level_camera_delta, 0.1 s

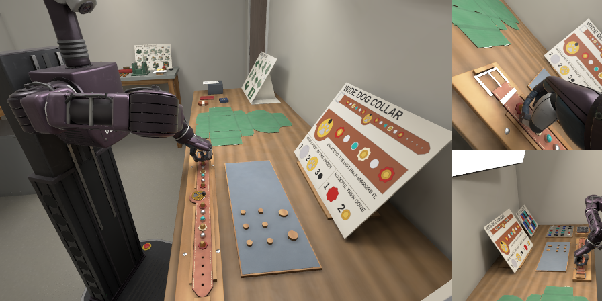R -95 429 710, 0 100 0, 97 0 25, 0, tips 14 33 90, 16 42 91, 5 36 59, -8 34 53, -18 33 47. Camera 1339, -2 48 88, 100 4 0

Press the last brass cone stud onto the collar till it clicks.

R500502499t500502499i500497498m500500498r500501498l500501499
